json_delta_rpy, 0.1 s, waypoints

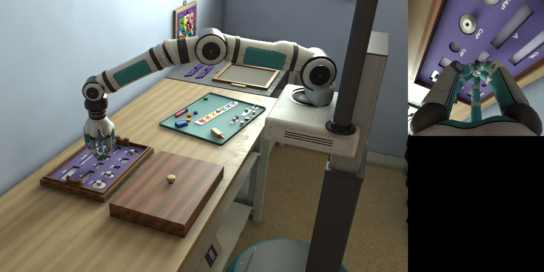R 724 289 62, -1 -2 -100, 96 -28 0, 8, tips 0 -12 146, 13 -5 147, 7 10 146, -8 10 146, -12 -4 146. Base. Camera -74 1402 866, 30 -83 -48, -93 -37 4

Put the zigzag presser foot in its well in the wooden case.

{"arm": {"position": {"x": 3.6, "y": 17.3, "z": -18.1}, "rotation": {"roll": 0.6, "pitch": -0.1, "yaw": -1.5}, "grip": 0.00, "thumb": {"thumb_x": 0.0, "thumb_y": 11.1, "thumb_z": -7.1}, "index": {"index_x": -17.4, "index_y": 6.0, "index_z": -11.3}, "middle": {"middle_x": -8.3, "middle_y": -13.8, "middle_z": -9.2}, "ring": {"ring_x": 12.0, "ring_y": -11.0, "ring_z": -10.0}, "little": {"little_x": 14.9, "little_y": 2.8, "little_z": -9.0}}, "base": {"forward": 0.0, "left": -0.1, "turn_left": 0.0}}
